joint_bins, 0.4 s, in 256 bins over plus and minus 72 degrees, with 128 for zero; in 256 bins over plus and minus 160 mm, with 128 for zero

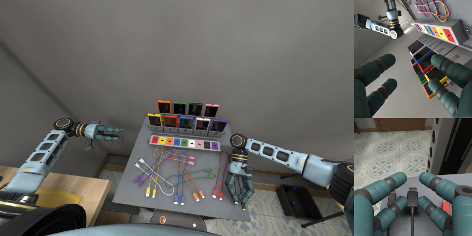R joints 58 48 -95 90 115 -107 -43, 242 -224 54, -90 6 -44, 7 100 1, 14, tips 19 -15 131, 19 15 131, -19 13 132, -19 -15 133. L joints -2 50 8 79 127 -96 -131, 408 323 155, 11 -97 -21, 58 23 -78, 42, tips 19 29 131, 19 -29 131, -19 -29 131, -19 29 131. Torso joints 742. Base. Camera 131 10 620, 66 8 -75, 13 -99 0

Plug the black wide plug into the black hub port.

138 135 135 158 98 151 146 32 128 128 128 128 128 128 128 128 128 128 128 128 128 128 128 128 128 128 128 97 128 128 128 128 128 128 128 128 128 128 128 128 128 128 128 128
